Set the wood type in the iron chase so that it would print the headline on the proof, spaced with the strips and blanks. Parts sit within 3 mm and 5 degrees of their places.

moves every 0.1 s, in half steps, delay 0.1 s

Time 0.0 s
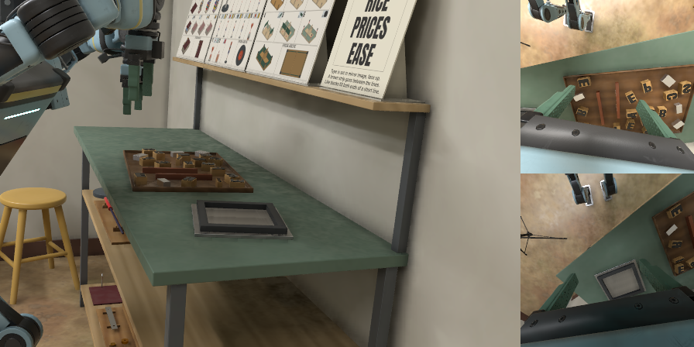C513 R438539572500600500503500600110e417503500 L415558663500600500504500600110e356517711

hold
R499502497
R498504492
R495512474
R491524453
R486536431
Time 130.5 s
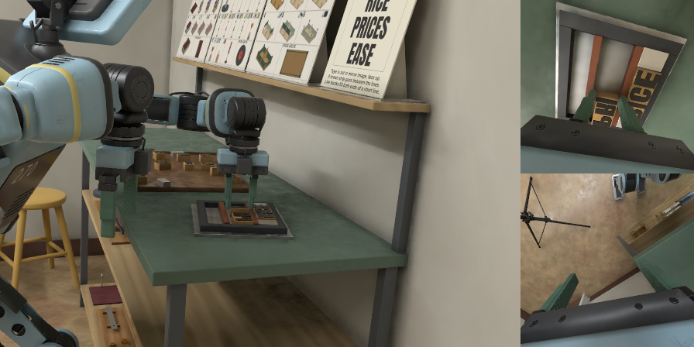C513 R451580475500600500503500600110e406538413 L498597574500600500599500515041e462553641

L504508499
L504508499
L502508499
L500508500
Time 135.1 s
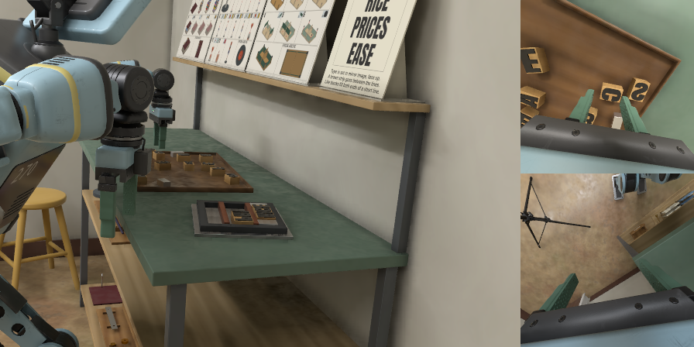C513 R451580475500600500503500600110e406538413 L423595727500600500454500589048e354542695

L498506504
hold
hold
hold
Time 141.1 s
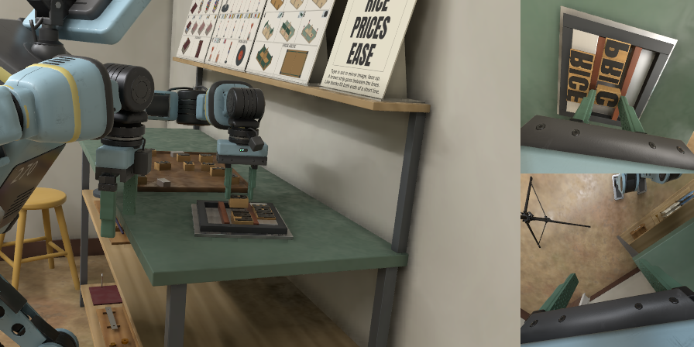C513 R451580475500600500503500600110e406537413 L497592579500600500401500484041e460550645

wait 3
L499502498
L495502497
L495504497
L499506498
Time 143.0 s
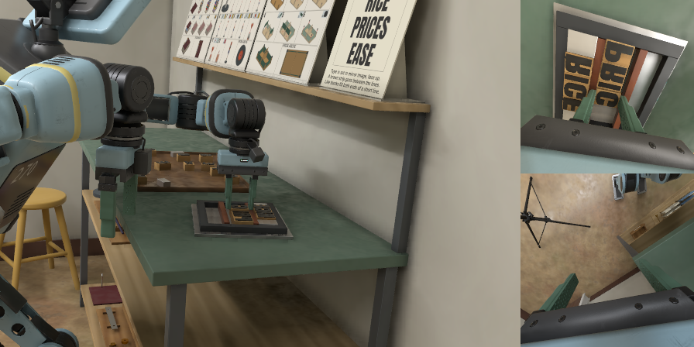C513 R451580475500600500503500600110e406537413 L498598578500600500401500484041e461553644

L502508499
hold
hold
hold
L500500500500500500510
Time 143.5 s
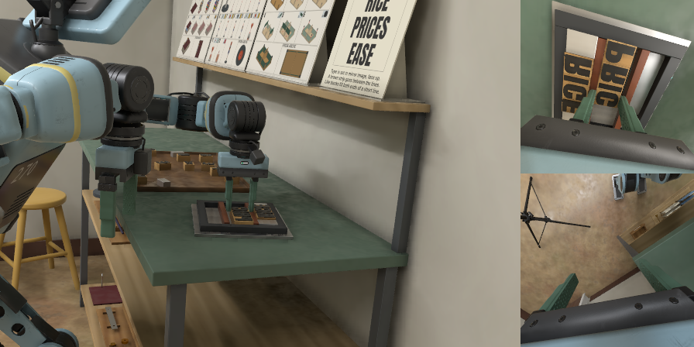C513 R451580475500600500503500600110e406537413 L498599578500600500401500484041e461554644

L500500500500500500504
hold
hold
hold
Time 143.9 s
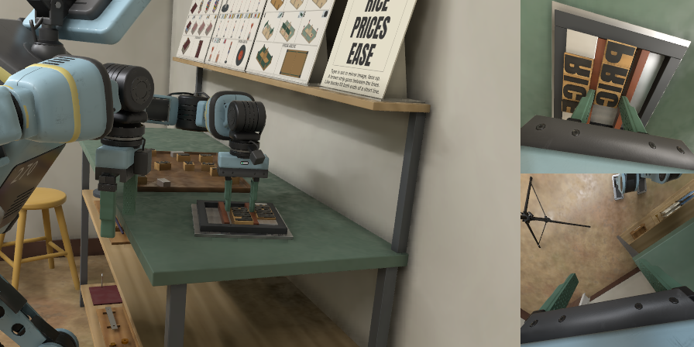C513 R451580475500600500503500600110e406537413 L498599578500600500401500484045e461554644

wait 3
L500490500
L497480503500502500507
L491466515500510500500
L482460535500522500500e488476536
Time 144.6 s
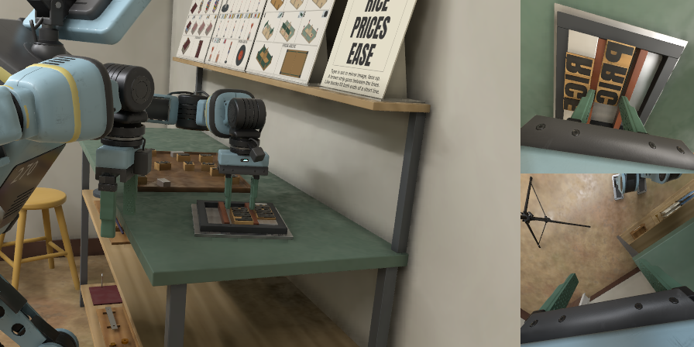C513 R451580475500600500503500600110e406537413 L498597578500600500401500484050e461553644

L467470561500540500500e473482565
L453488587500556500500e458498588
L442496603501566502500e443502601
L439500612501572502500e430502604
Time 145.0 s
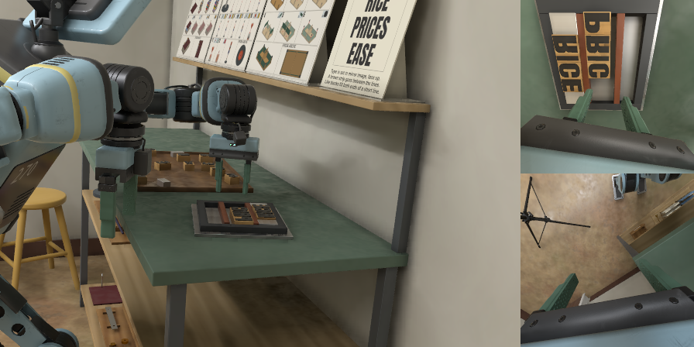C513 R451580475500600500503500600110e406538413 L491591590501600500401501513052e455550657

L436500614501574502500e417502604
L436502614501574502500e409502594
L437500613501574502500e398498590
L436500614501574502500e389492580
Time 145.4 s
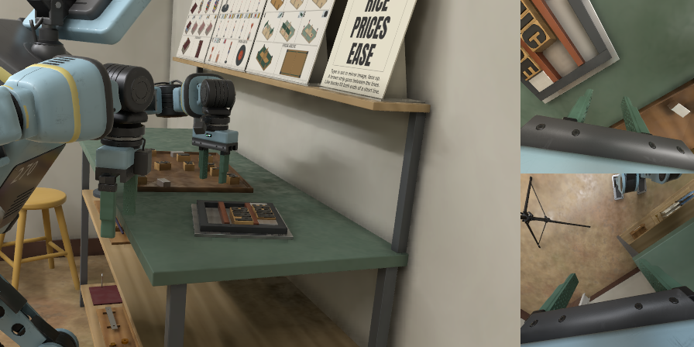C513 R451580475500600500503500600110e406537413 L477591615501600500422501563052e438550679

L436500614503574500500
L437500613501572502500
L436502611503572503500
L439500609501572502500
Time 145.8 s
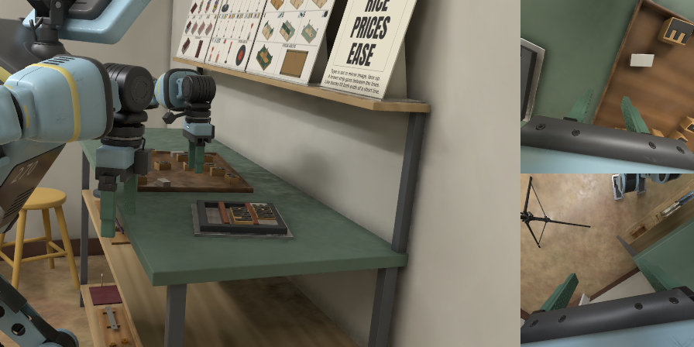C513 R451580475500600500503500600110e406537413 L463591639501600500467501594052e411549695

L441500608501570502500
L441500608501570502500
L439502606501570502500e382490501
L442502603503568500500
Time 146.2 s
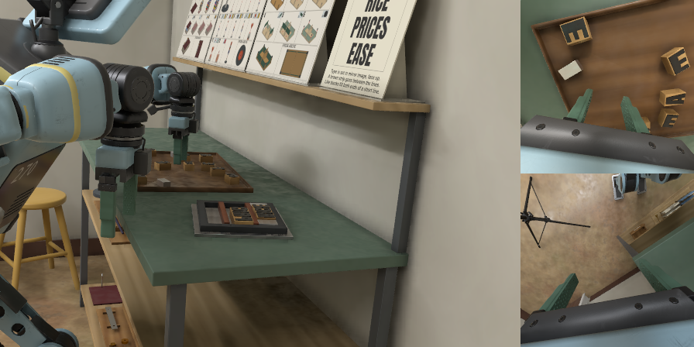C513 R451580475500600500503500600110e406537413 L449591663500600499519501598052e383545700

L445506601503566500500
L448514594503562503500
L457516574501550502500
L474516547500532500500
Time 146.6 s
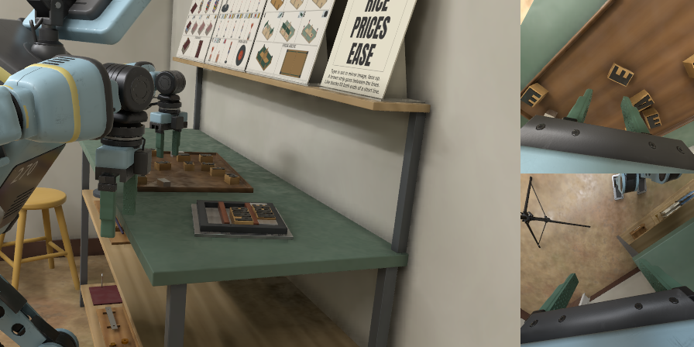C513 R451580475500600500503500600110e406537413 L436593684500600500563500578052e361543698

L488512523501516502500
L496506508501506502500
L500504503
L500502500
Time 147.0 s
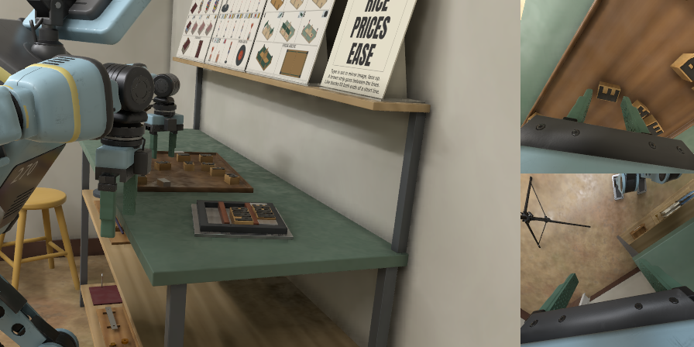C513 R451580475500600500503500600110e406537413 L433595691500600500574500567052e357542696

hold
hold
hold
L503504500500502500500e501508502
L503508500
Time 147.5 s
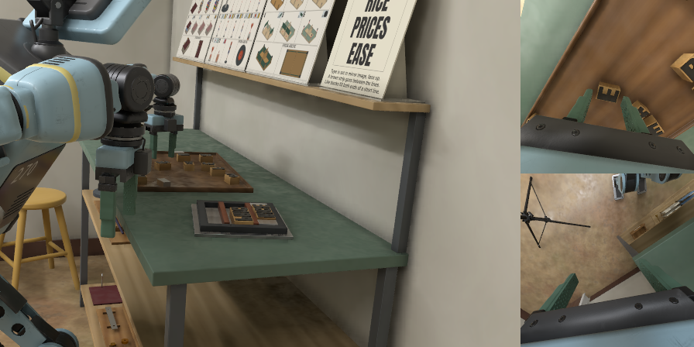C513 R451580475500600500503500600110e406537413 L433596691500600500574500567052e357542696

L503514500
L500520500
L500518500
L500510500
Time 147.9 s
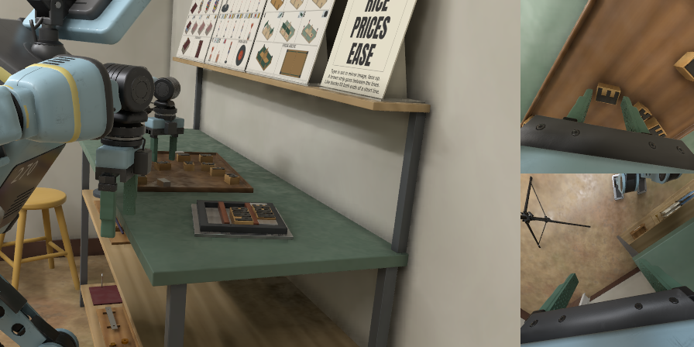C513 R451580475500600500503500600110e406537413 L433599691500600500575500566052e357543696

hold
hold
hold
L500500500500502500460
L500500500500502500460
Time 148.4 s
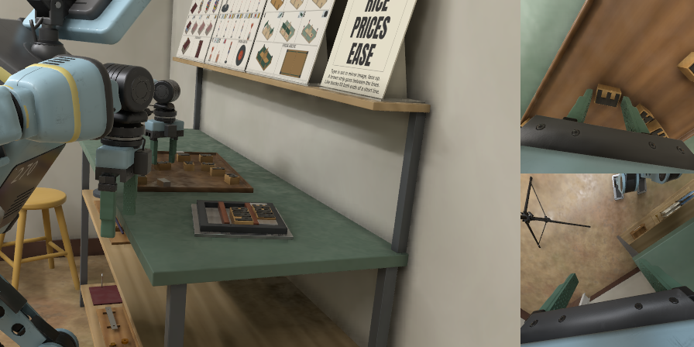C513 R451580475500600500503500600110e406537413 L433600691500600500575500566052e357543696

L500500500500500500460
L500500500500500500490
L500500500500500500490
L500500500500500500490
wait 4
L500492500
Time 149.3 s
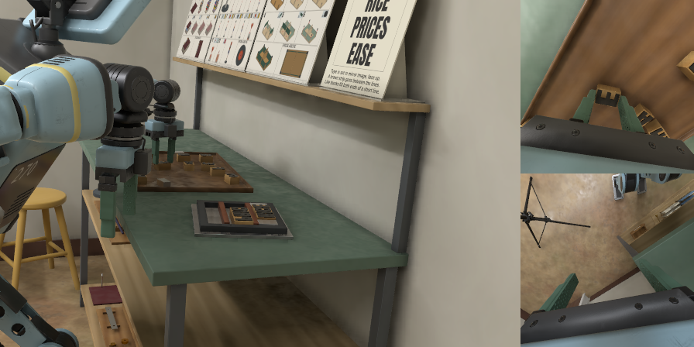C513 R451580475500600500503500600110e406537413 L433600691500600500575500566041e357543696

L500480500
L502460499
L505448491
L517456471500504500500
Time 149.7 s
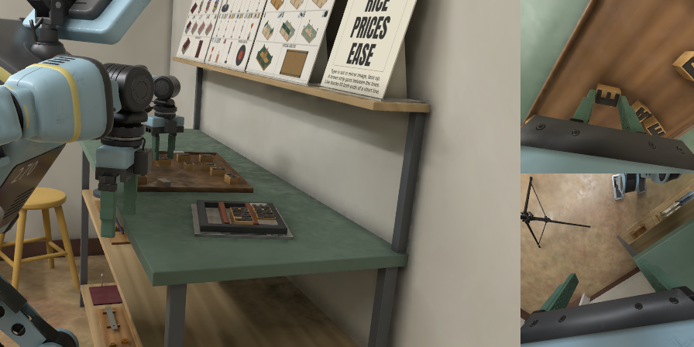C513 R451580475500600500503500600110e406537413 L433595691500600500575500566041e357543696

L531474449500508500500e546510512
L548490423500512500500
L559498401500514500500
L564500391500516500500
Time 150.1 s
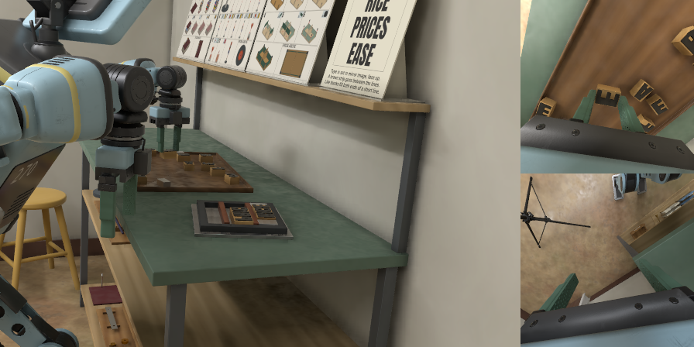C513 R451580475500600500503500600110e406538413 L440589680500600500579500562041e366544699

L566500387499518498500
L566500387499518498500
L567500389500516500500
L567500389498516501500e637512469
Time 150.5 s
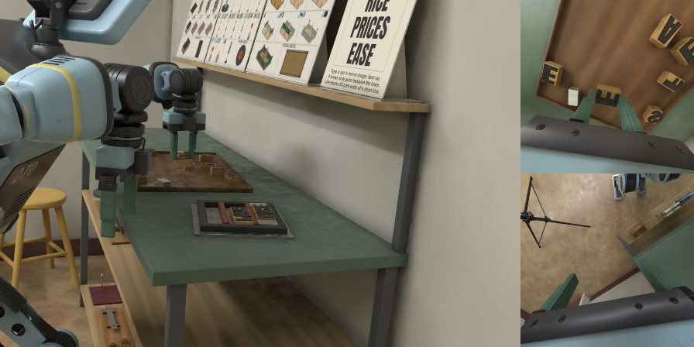C513 R451580475500600500503500600110e406537413 L454589656500600501586499551041e393547700

L566502387497518500500e631508453
L567500389499518498500e627506441
L566502387499516498500
L566500387499516498500
